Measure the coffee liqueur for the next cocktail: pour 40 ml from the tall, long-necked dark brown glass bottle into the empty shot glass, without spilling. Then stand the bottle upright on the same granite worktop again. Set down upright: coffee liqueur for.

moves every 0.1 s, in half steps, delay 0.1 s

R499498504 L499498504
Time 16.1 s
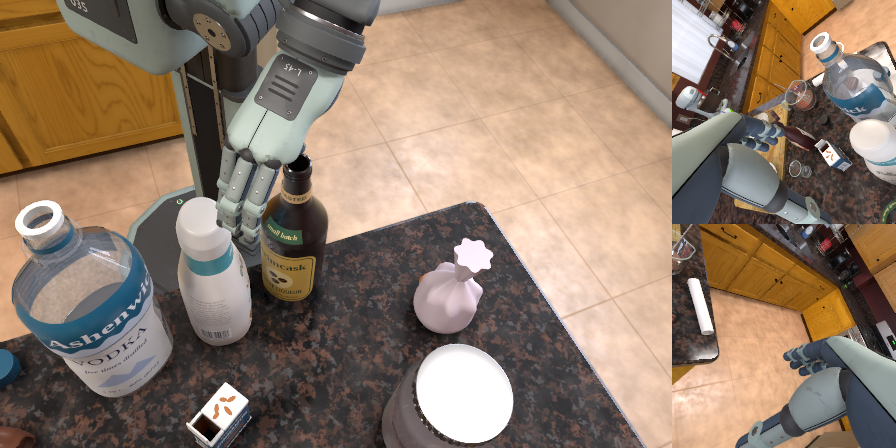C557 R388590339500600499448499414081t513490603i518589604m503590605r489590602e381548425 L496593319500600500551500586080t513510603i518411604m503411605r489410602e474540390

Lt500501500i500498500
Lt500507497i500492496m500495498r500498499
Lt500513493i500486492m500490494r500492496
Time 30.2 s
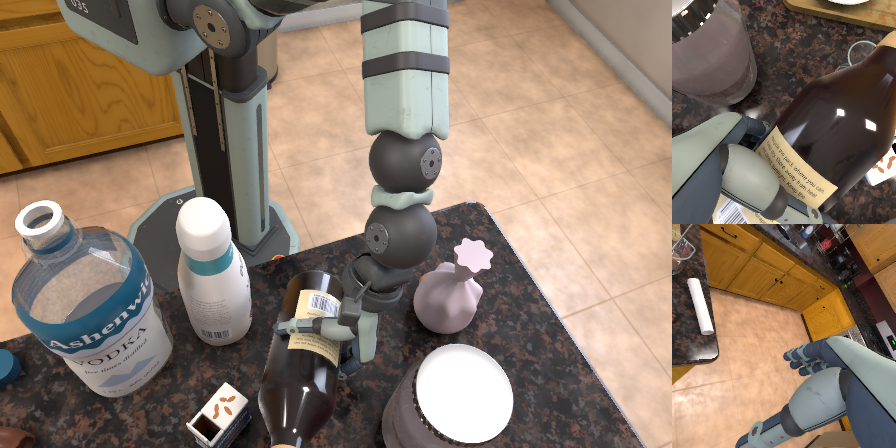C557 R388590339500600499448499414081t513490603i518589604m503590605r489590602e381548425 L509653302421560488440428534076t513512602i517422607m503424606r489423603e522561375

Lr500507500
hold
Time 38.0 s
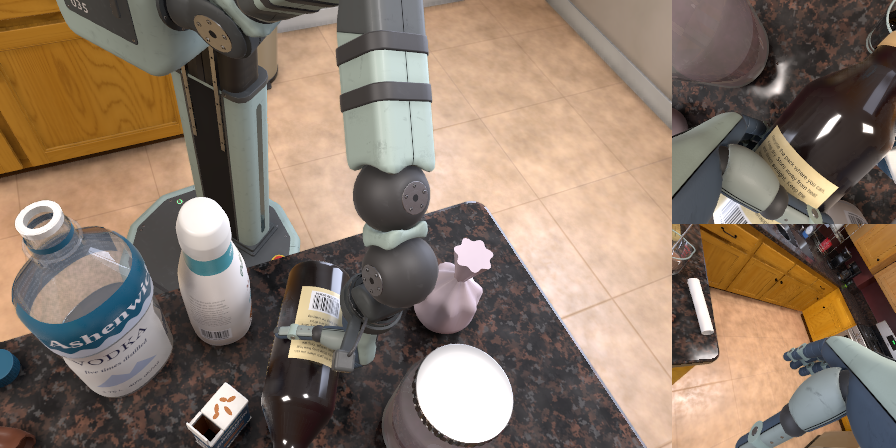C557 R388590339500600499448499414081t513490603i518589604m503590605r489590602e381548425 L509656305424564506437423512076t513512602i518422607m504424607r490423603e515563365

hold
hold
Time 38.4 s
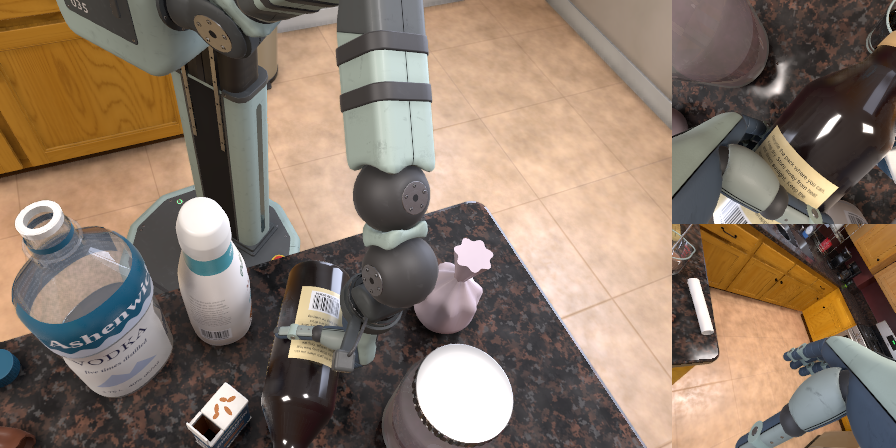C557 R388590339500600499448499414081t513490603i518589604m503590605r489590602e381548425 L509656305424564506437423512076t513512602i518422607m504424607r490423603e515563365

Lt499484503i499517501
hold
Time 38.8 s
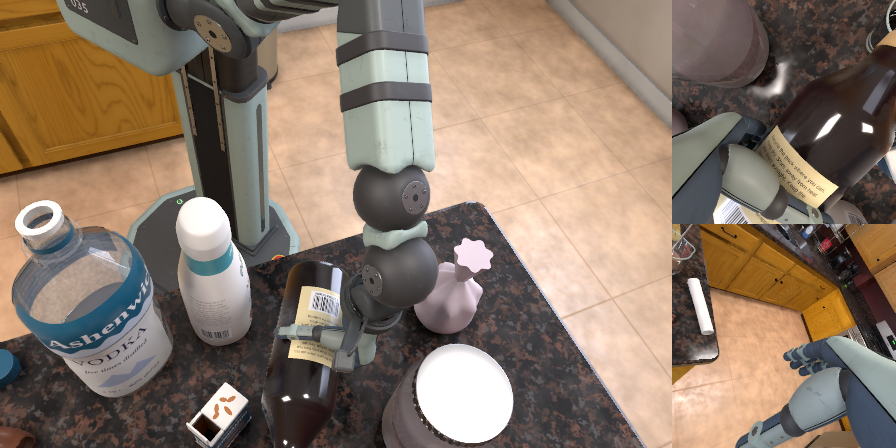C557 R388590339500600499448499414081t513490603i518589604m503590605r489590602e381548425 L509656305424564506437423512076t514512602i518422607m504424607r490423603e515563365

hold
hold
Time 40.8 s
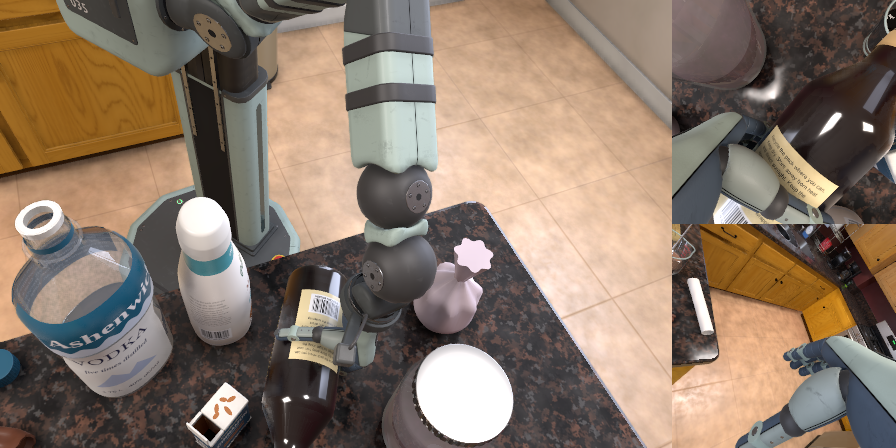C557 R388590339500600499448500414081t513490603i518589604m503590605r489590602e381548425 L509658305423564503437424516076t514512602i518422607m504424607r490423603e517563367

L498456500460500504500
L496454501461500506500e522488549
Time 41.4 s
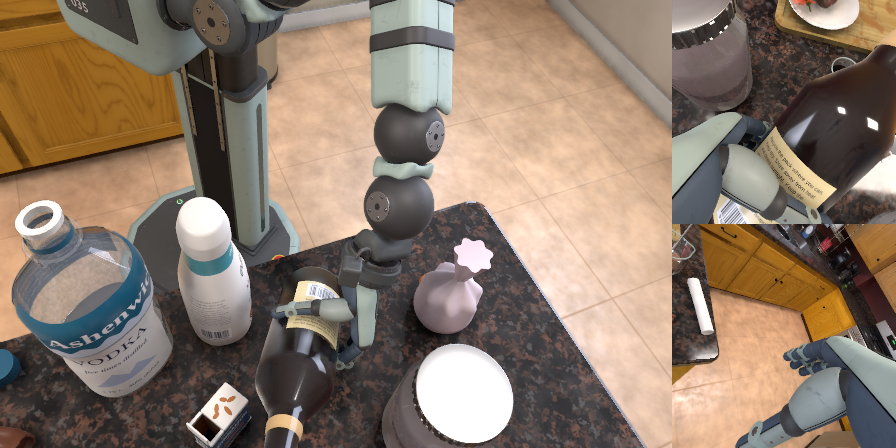C557 R388590339500600499448500414081t513490603i518589604m503590605r489590602e381548425 L507649304420555477441434547076t512512602i518422607m504424607r490422603e525559382

L497478533464504506500
L504480538464504506500
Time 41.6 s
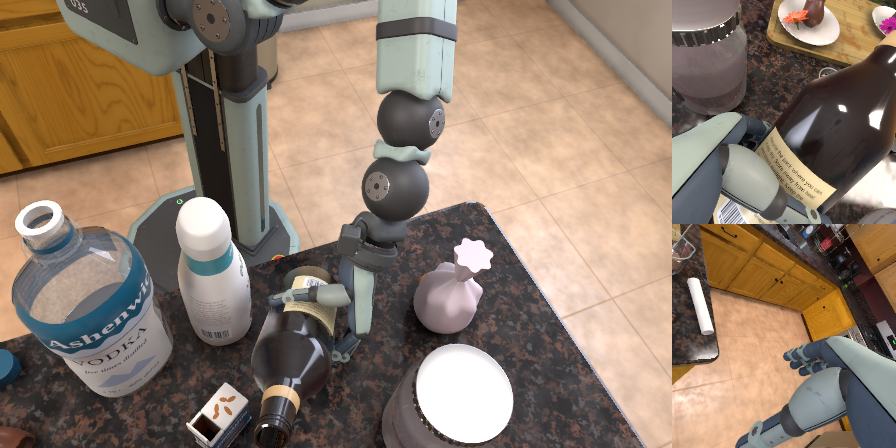C557 R388590339500600499448500414081t513490603i518589604m503590605r489590602e381548425 L506647307418550471443440557076t512512602i518422607m504424607r490422603e528560388

L511482545463502508500e533522551
L515486552463502508500
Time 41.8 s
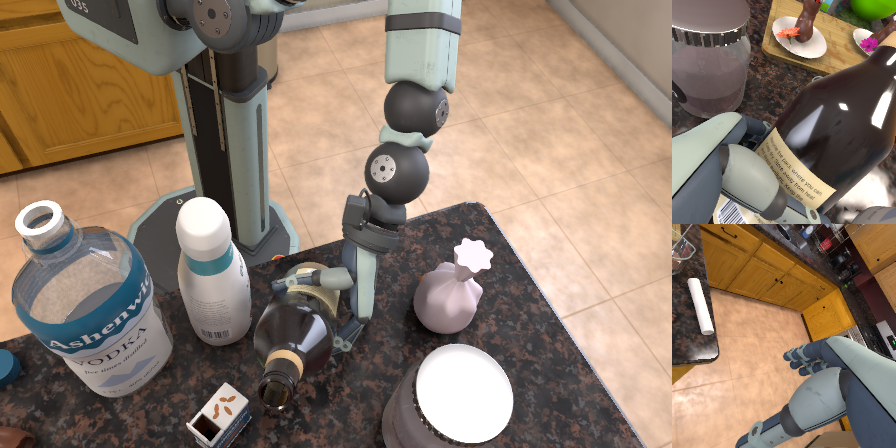C557 R388590339500600499448500414081t513490603i518589604m503590605r489590602e381548425 L507645310417544466445448565076t511512602i518422607m504424607r490422603e531562394

L516488558464500506500
L515490565464500506500
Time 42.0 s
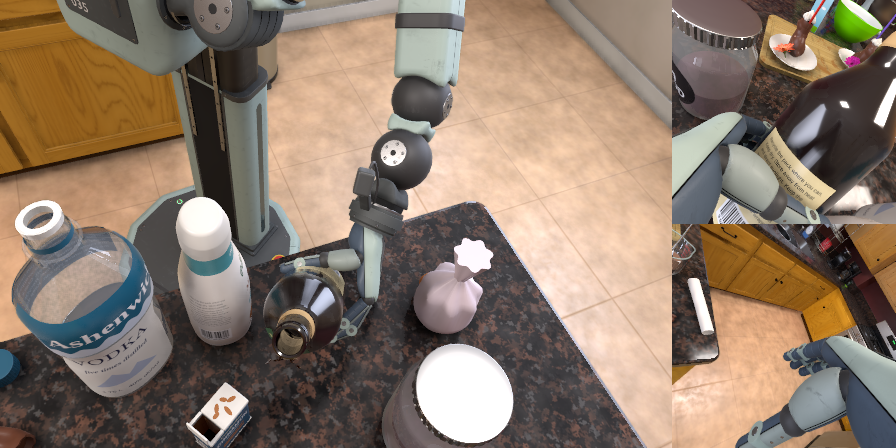C557 R388590339500600499448500414081t513490603i518589604m503590605r489590602e381548425 L508644315416537461447455572076t511512602i517422607m503424607r490422603e535564400

L511492569463500508500
L503496570463500508500e530552550
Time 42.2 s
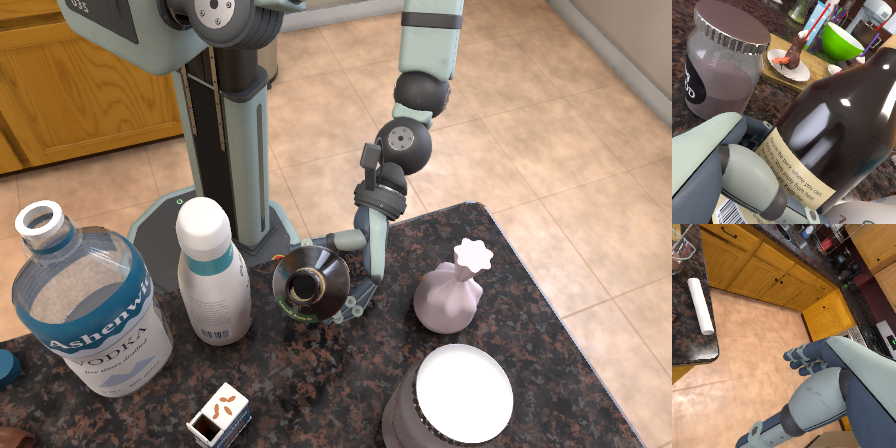C557 R388590339500600499448500414081t513490603i518589604m503590605r489590602e381548425 L510644322415530456447464577076t510512602i517422607m503424607r490422603e538568407

L495500568462500506500e527552530
L484504561462500506500t503484503e530560511
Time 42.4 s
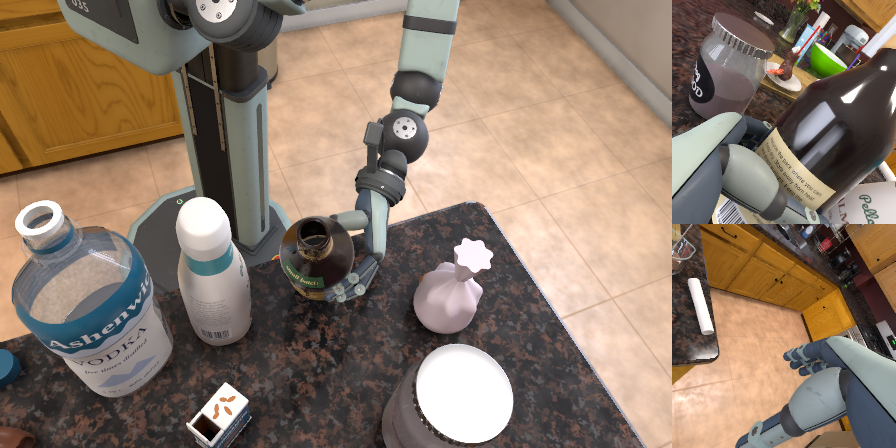C557 R388590340500600499448499414081t513490603i518589604m503590605r489590602e381548425 L510643329415521452448474581076t510512602i517422607m503424607r489422603e541573413

L473510549462498506500e536576494
L467518536464498506500e536594486
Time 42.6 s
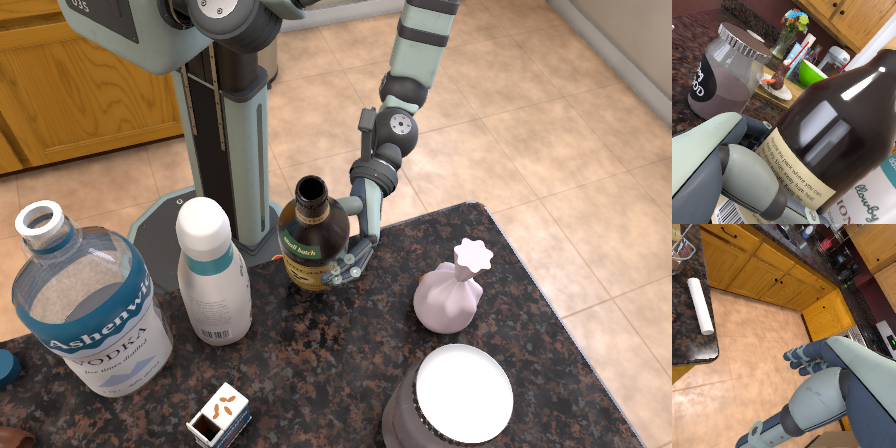C557 R388590339500600499448499414081t513490603i518589604m503590605r489590602e381548425 L508644334415512449448484584076t510512602i517422607m503424607r489422603e544579414

L467524522472498504500e530596485
L473528508480500503500
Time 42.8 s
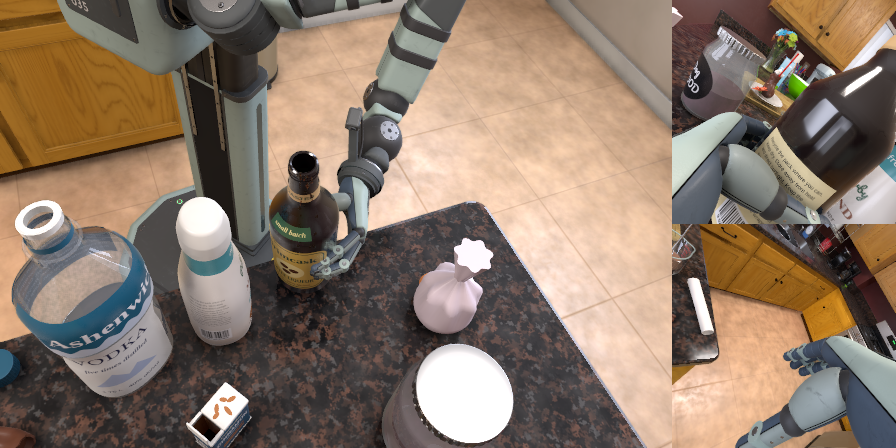C557 R388590339500600499448500414081t513490603i518589604m503590605r489590602e381548425 L506646337415506448447491585076t511512602i517422607m503424607r489423603e548589413

L482524503t504484503i499517501m500511499
L492518501496500501500
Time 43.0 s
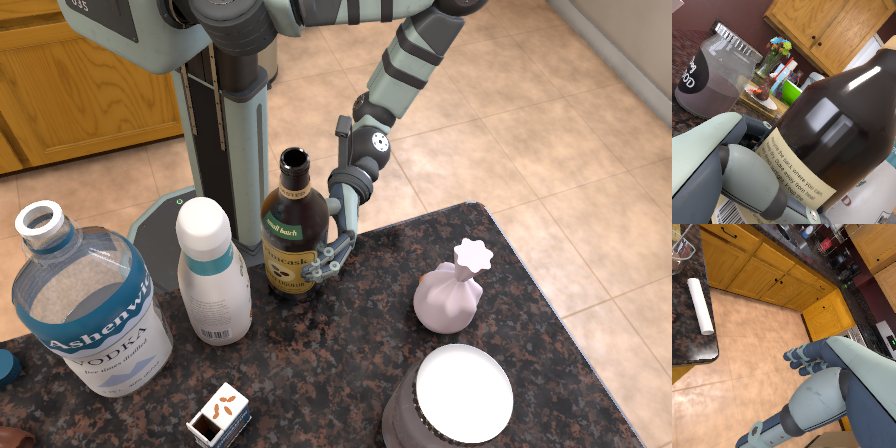C557 R388590339500600499448499414081t513490603i518589604m503590605r489590602e381548425 L502650337415500447447498585076t511512602i517422607m503424607r489423603e551598412

L496510503
L498504502
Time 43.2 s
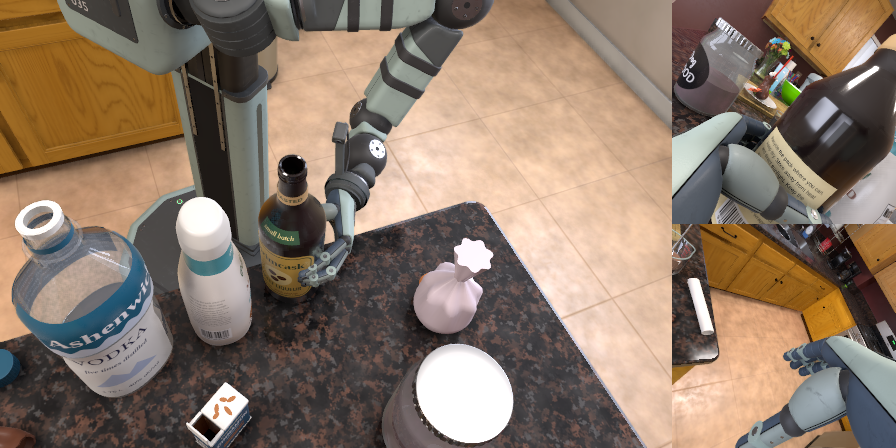C557 R388590339500600499448499414081t513490603i518589604m503590605r489590602e381548425 L502652337415500447447499585076t512512602i516422607m502424607r489423603e552602411

hold
hold
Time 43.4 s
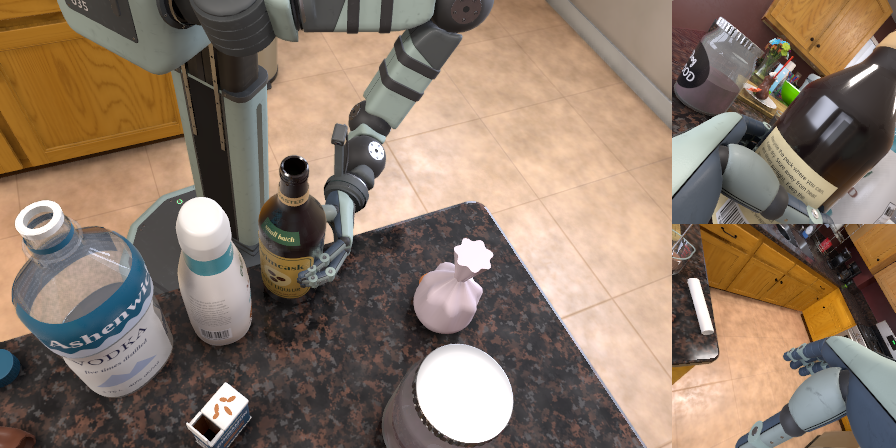C557 R388590339500600499448499414081t513490603i518589604m503590605r489590602e381548425 L502653337415500447447499585076t513512602i516422607m503424607r489423603e552603410

hold
L499502504t500485503i500513501m500508499r500504500
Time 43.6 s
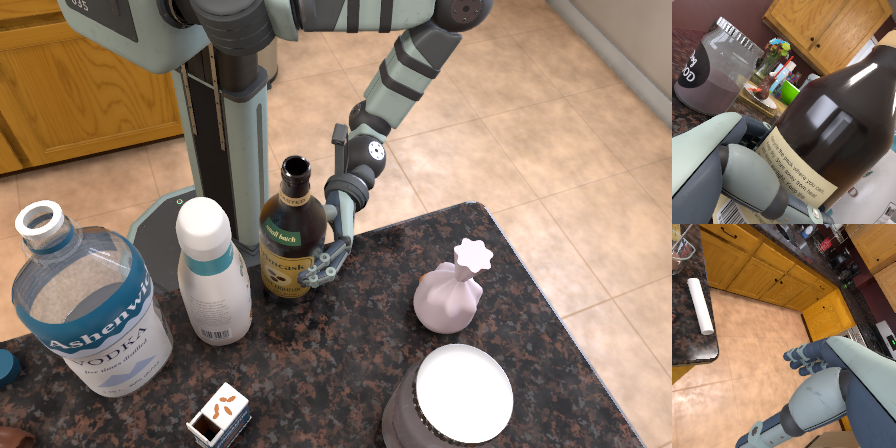C557 R388590340500600499448499414081t513490603i518589604m503590605r489590602e381548425 L502653337415500447447499585076t514512602i516422607m503425607r489423603e552603410

Lt499496501i500504501m500503500r500501500
Lt499500500i500499500m500499500r500499500
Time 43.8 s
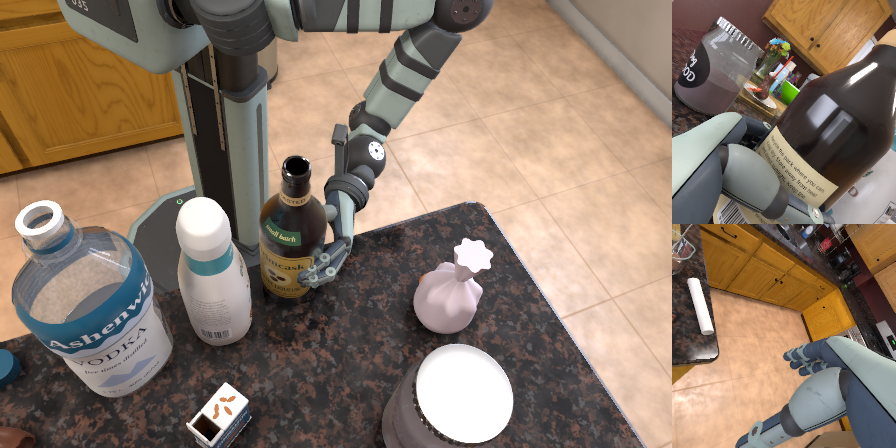C557 R388590339500600499448499414081t513490603i518589604m503590605r489590602e381548425 L502653337415500447447499585076t514512602i517422607m503425607r489423603e552603410

L500500502t499501499
Lm500499500r500499500
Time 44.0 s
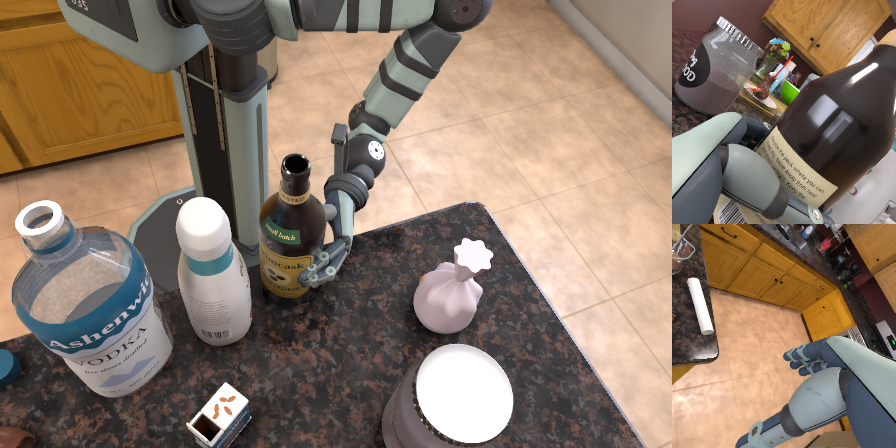C557 R388590340500600499448499414081t513490603i518589604m503590605r489590602e381548425 L502653338415500447447499585080t514513602i517419607m503423607r489422603e552603410

Lt500500499i499501500r500499500
Lt501502499i499498500m500497500r500497500
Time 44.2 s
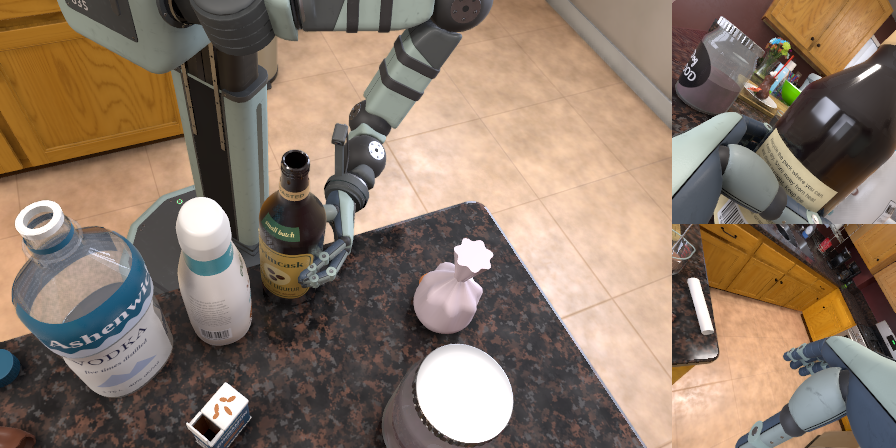C557 R388590340500600499448499414081t513490603i518589604m503590605r489590602e381548425 L502653337415500447447499585080t512515601i517420607m503423607r489422603e552603410

Lt501505498i500491497m500493500r500492500
Lt501505497i501488495m500490499r500491499
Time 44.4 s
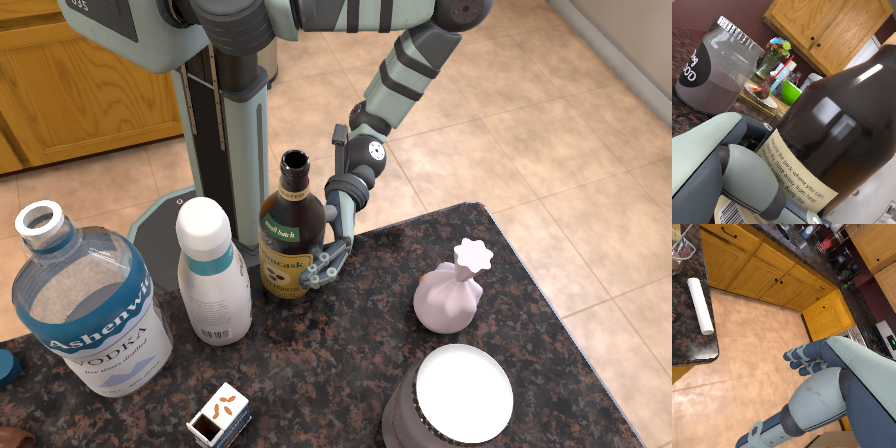C557 R388590340500600499448499414081t513490603i518589604m503590605r489590602e381548425 L502653337415500447447499585080t513517600i516419607m503421607r489420603e552603410

Lt500503498m501488498r500489497
Lt500502498i501495498m501491497
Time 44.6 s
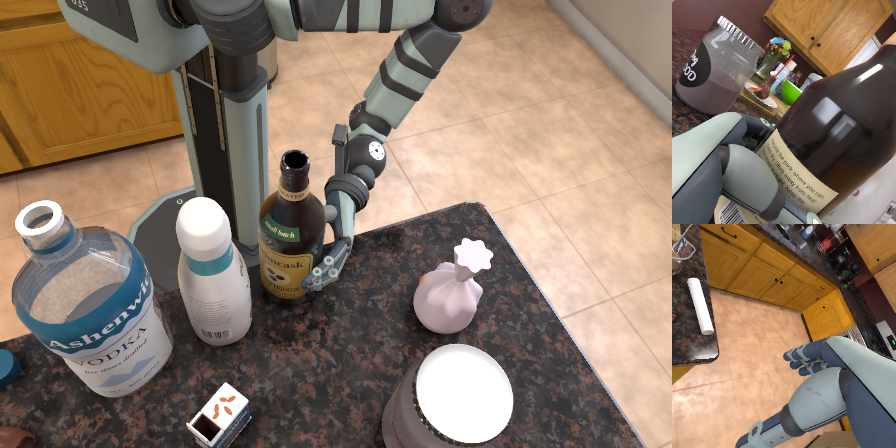C557 R388590339500600499448499414081t513490603i518589604m503590605r489590602e381548425 L502653337415500447447499585080t513520599i517413604m503416607r489415603e552603410

L505496505t499503497i501495497m500491495r500491496
L514492512t498507495i500492496m500491494r500491495
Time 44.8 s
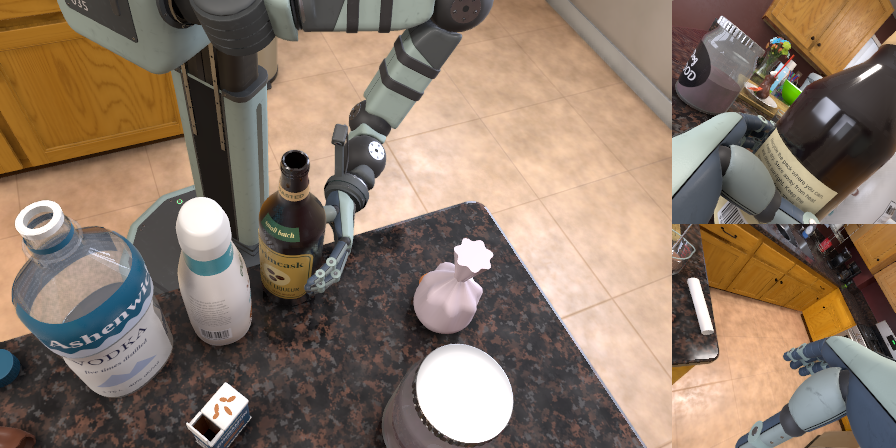C557 R388590339500600499448499414081t513490603i518589604m503590605r489590602e381548425 L502653337415500447447498585080t513522597i517408602m503409605r489409601e552603410

L528488520t499507494i500493496m500492495r500492496
L539482528t500503498i500495497
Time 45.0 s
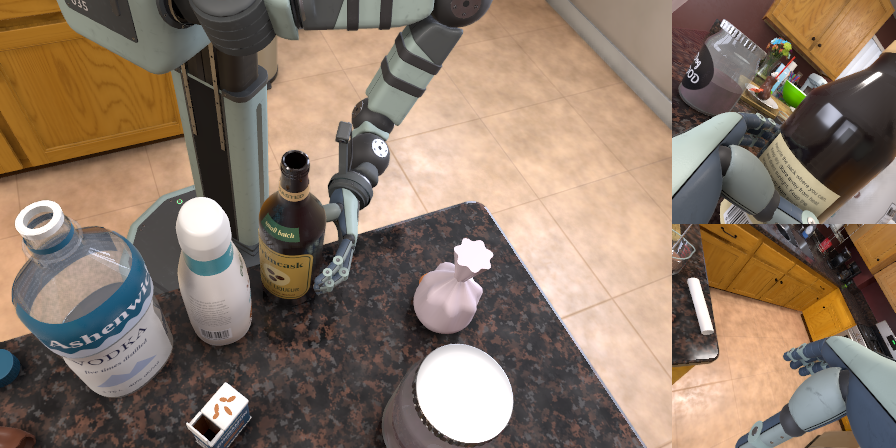C557 R388590339500600499448499414081t513490603i518589604m503590605r489590602e381548425 L503652338415500447447498585080t513525595i518404600m503404601r489403598e552602411

L555474538t501499501
L564468542t500497503
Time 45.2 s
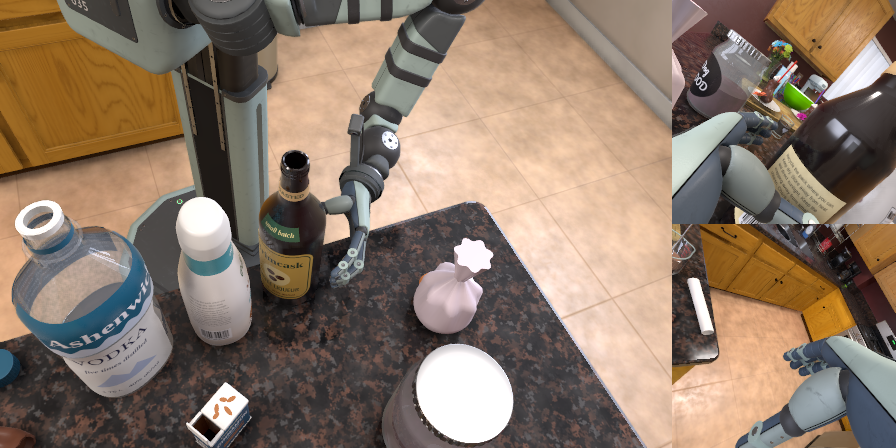C557 R388590339500600499448499414081t513490603i518589604m503590605r489590602e381548425 L507651340415500447447498585080t512529592i518400598m503400599r489399596e551599414

L562466543t500496503
L554466536
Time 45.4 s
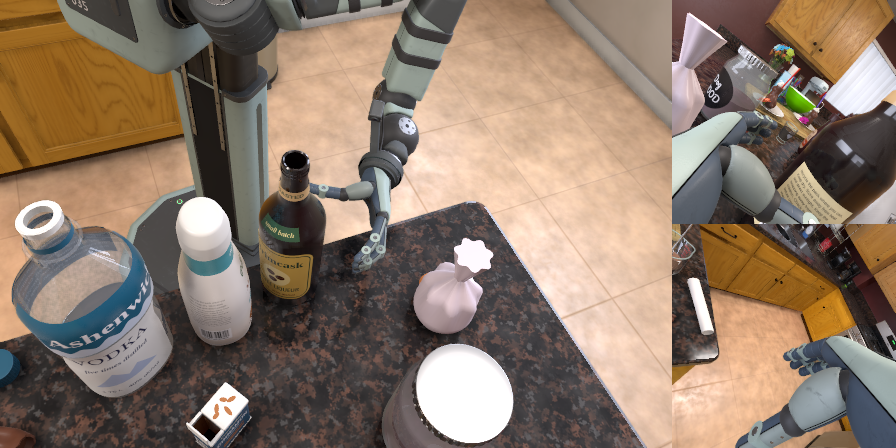C557 R388590340500600499448499414081t513490603i518589604m503590605r489590602e381548425 L514648345415500447447498585080t513527594i518400597m503399598r489399596e549594418

L539474526t500497502
L523482517
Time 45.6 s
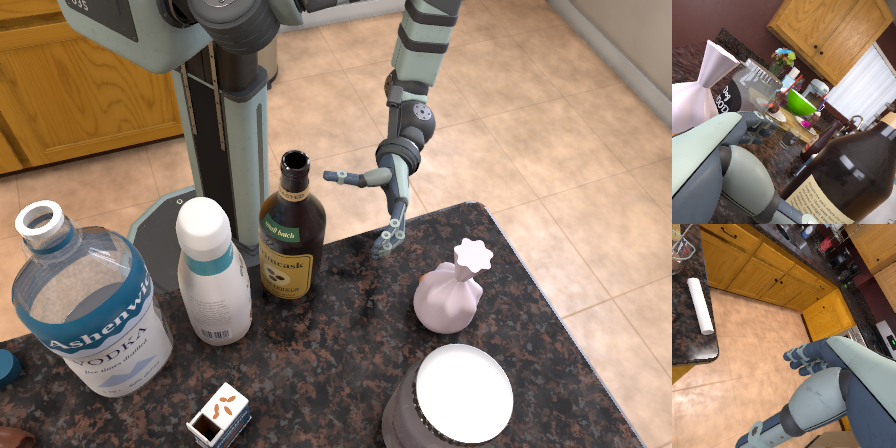C557 R388590340500600499448499414081t513490603i518589604m503590605r489590602e381548425 L520645349415500447447498585080t513524595i518399597m503399598r489399596e547590422

L509490509t500498501
hold
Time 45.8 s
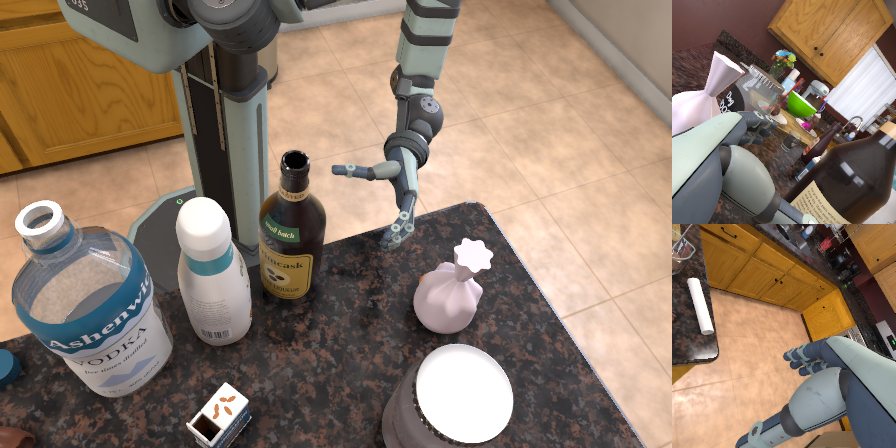C557 R388590340500600499448499414081t513490603i518589604m503590605r489590602e381548425 L523642350415500447447498585080t513523597i518399597m503399598r489399596e546588424

hold
hold
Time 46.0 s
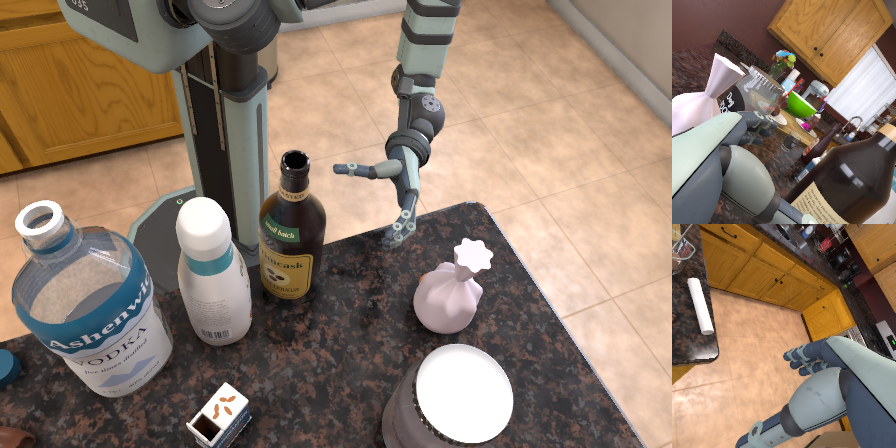C557 R388590340500600499448499414081t513490603i518589604m503590605r489590602e381548425 L523642350415500447447498585080t513522597i518399597m503399598r489399596e546588424

hold
hold
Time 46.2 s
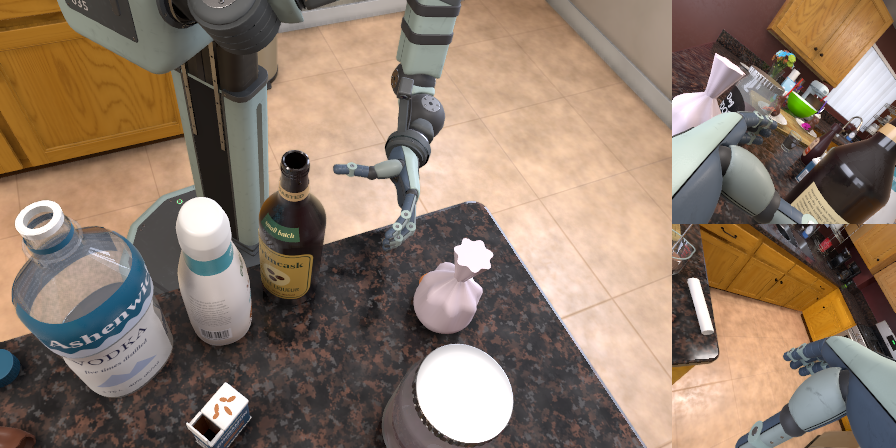C557 R388590340500600499448499414081t513490603i518589604m503590605r489590602e381548425 L523642350415500447447498585080t513522597i518399597m503399598r489399596e546588424

L498500500
L500502500
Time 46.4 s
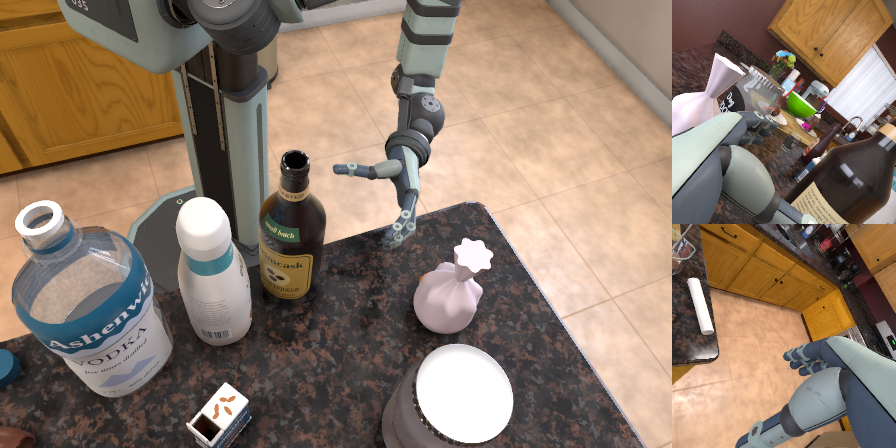C557 R388590340500600499448499414081t513490603i518589604m503590605r489590602e381548425 L523642350415500447447498585080t513522597i518399597m503399598r489399596e546588424

hold
hold
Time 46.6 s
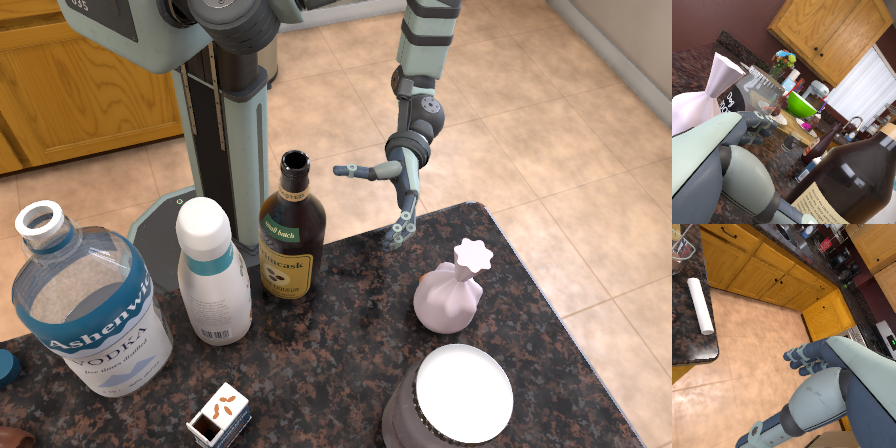C557 R388590340500600499448499414081t513490603i518589604m503590605r489590602e381548425 L523643350415500447447498585080t513522597i518399597m503399598r489399596e546588424

hold
hold
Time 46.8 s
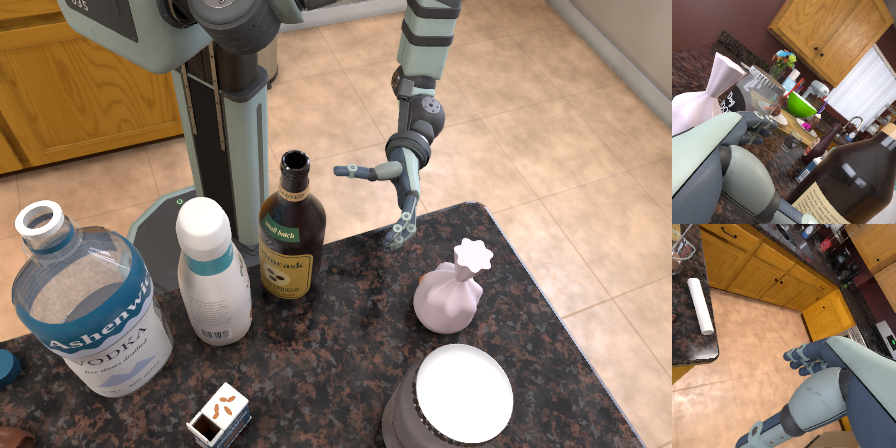C557 R388590340500600499448499414081t513490603i518589604m503590605r489590602e381548425 L523643350415500447447498585080t513522597i518399597m503399598r489399596e546588424

hold
L498498502
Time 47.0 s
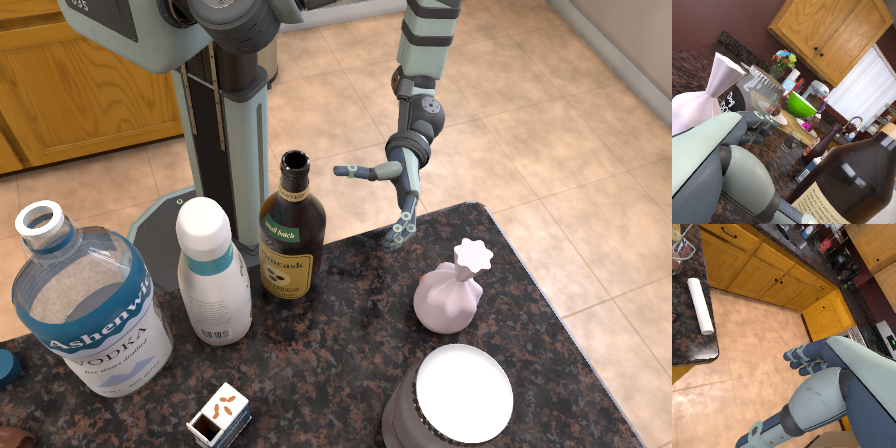C557 R388590340500600499448499414081t513490603i518589604m503590605r489590602e381548425 L523643350415500447447498585080t513522597i518399597m503399598r489399596e546588424

hold
hold
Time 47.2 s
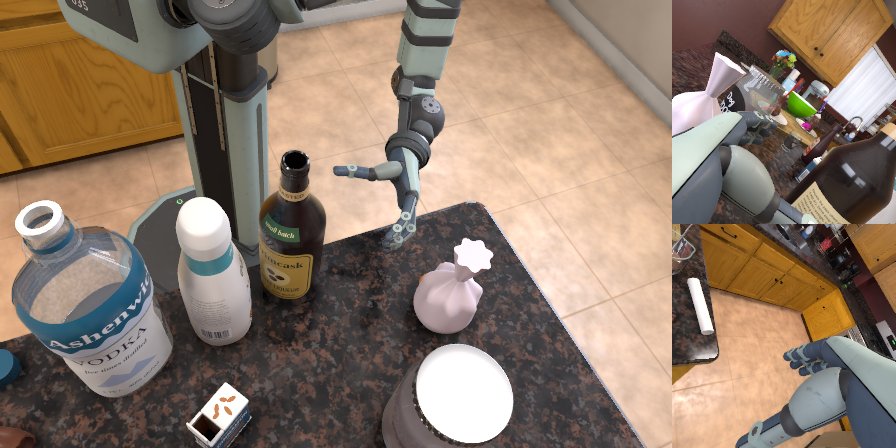C557 R388590340500600499448499414081t513490603i518589604m503590605r489590602e381548425 L523643350415500447447498585080t513522597i518399597m503399598r489399596e546588424

hold
hold
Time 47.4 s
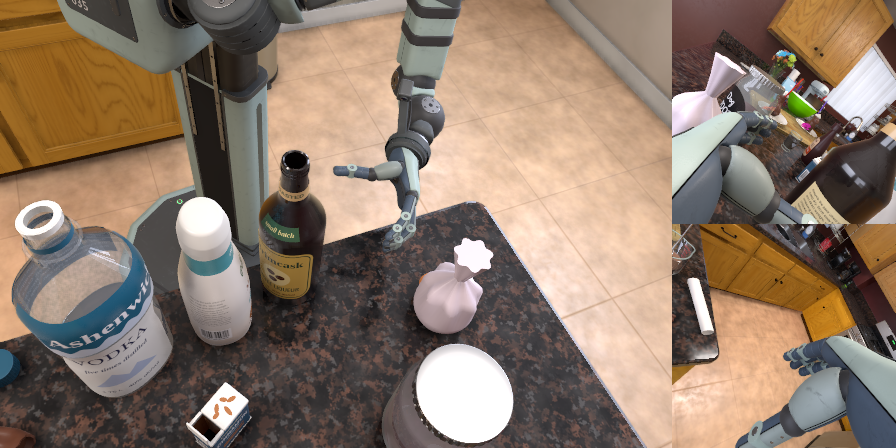C557 R388590340500600499448499414081t513490603i518589604m503590605r489590602e381548425 L523643350415500447447498585080t513522597i518399597m503399598r489399596e546588424

hold
hold
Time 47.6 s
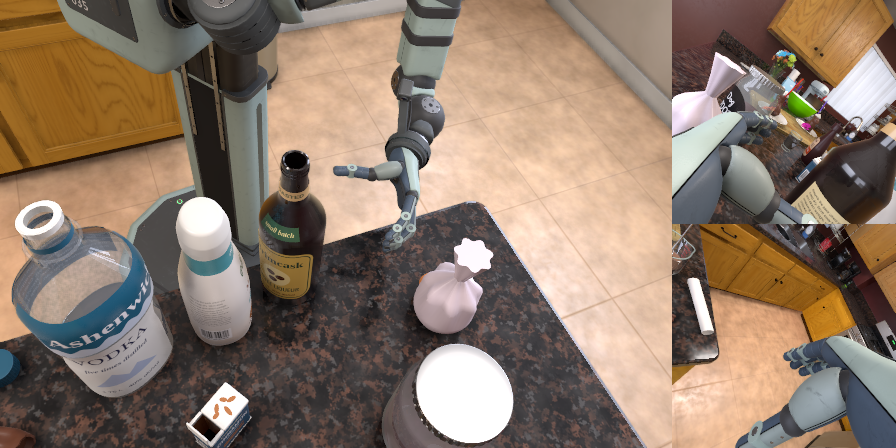C557 R388590340500600499448499414081t513490603i518589604m503590605r489590602e381548425 L523643350415500447447498585080t513522597i518399597m503399598r489399596e546588424

hold
hold
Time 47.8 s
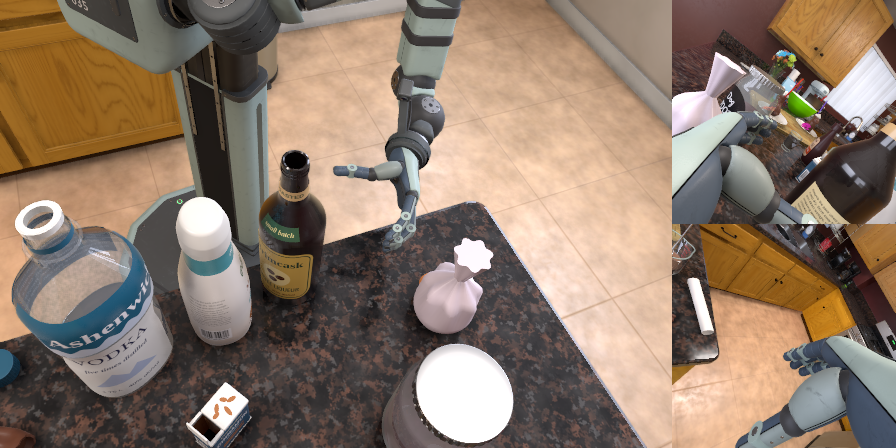C557 R388590340500600499448499414081t513490603i518589604m503590605r489590602e381548425 L523643350415500447447498585080t513522597i518399597m503399598r489399596e546588424

hold
hold
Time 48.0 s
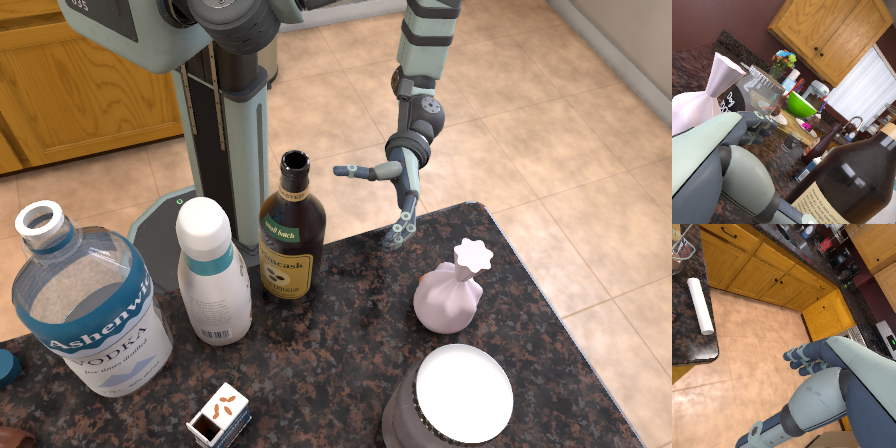C557 R388590340500600499448499414081t513490603i518589604m503590605r489590602e381548425 L523643350415500447447498585080t513522597i518399597m503399598r489399596e546588424

done
